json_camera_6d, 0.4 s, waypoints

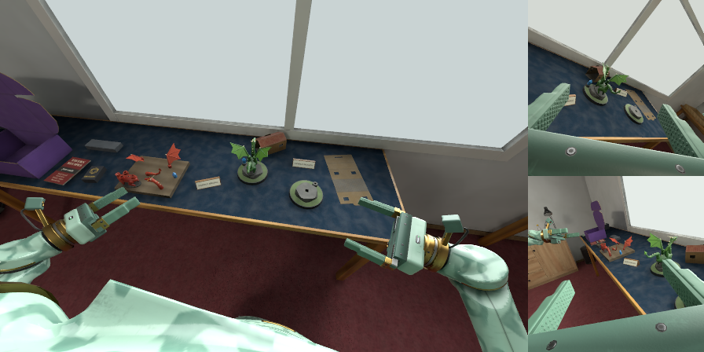R 214 104 443, -86 -35 38, 51 -66 55, 110. L -357 55 505, 63 -55 55, 73 16 -67, 110. Base. Camera 684, 0 -64 -77
{"right": {"position": [0.214, 0.104, 0.443], "rotation": [-0.061, -0.669, -0.741, 0.514, -0.657, 0.551], "gripper": 0.110}, "left": {"position": [-0.357, 0.055, 0.505], "rotation": [-0.275, -0.821, -0.500, 0.727, 0.162, -0.667], "gripper": 0.110}, "base": [0.000, 0.000, 0.000]}

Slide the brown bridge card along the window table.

{"right": {"position": [0.214, 0.105, 0.443], "rotation": [-0.062, -0.668, -0.742, 0.515, -0.658, 0.549], "gripper": 0.110}, "left": {"position": [-0.357, 0.056, 0.505], "rotation": [-0.276, -0.821, -0.501, 0.727, 0.163, -0.667], "gripper": 0.110}, "base": [0.020, -0.009, 0.083]}
